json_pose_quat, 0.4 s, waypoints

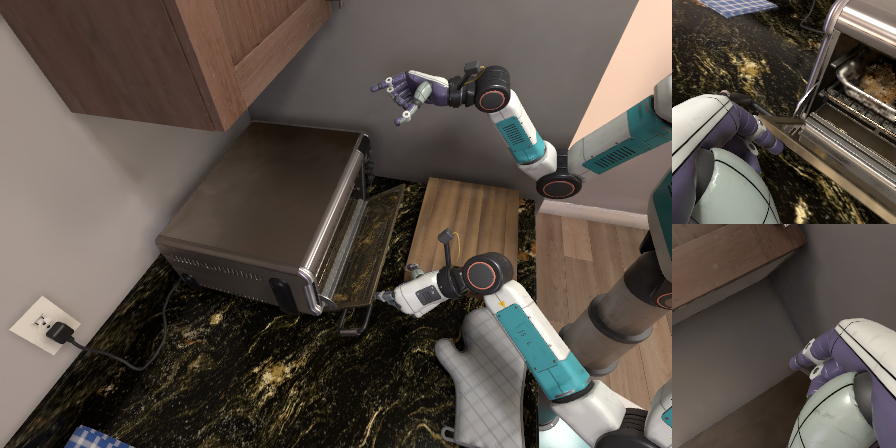R 594 -151 370, 72 62 -31, 69 -69 21, 65, tips 15 -10 122, 16 103 119, 6 36 87, -9 31 79, -18 32 71. L 506 135 102, 55 -50 -67, -56 -82 15, 60, tips 15 10 122, 17 -93 121, 6 -36 87, -9 -31 78, -18 -32 70. Camera 420 561 792, 29 -60 -74, -94 -33 -9
{"right": {"position": [0.594, -0.151, 0.370], "rotation": [0.142, -0.724, -0.365, -0.568], "gripper": 0.065, "thumb": [0.015, -0.010, 0.122], "index": [0.016, 0.103, 0.119], "middle": [0.006, 0.036, 0.087], "ring": [-0.009, 0.031, 0.079], "little": [-0.018, 0.032, 0.071]}, "left": {"position": [0.506, 0.135, 0.102], "rotation": [0.182, 0.882, -0.241, 0.362], "gripper": 0.060, "thumb": [0.015, 0.010, 0.122], "index": [0.017, -0.093, 0.121], "middle": [0.006, -0.036, 0.087], "ring": [-0.009, -0.031, 0.078], "little": [-0.018, -0.032, 0.070]}}

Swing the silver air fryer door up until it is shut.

{"right": {"position": [0.595, -0.146, 0.369], "rotation": [0.137, -0.725, -0.368, -0.566], "middle": [0.007, 0.036, 0.087], "ring": [-0.009, 0.031, 0.078]}, "left": {"position": [0.507, 0.140, 0.103], "rotation": [0.181, 0.882, -0.240, 0.362], "index": [0.018, -0.093, 0.122], "middle": [0.007, -0.036, 0.087]}}
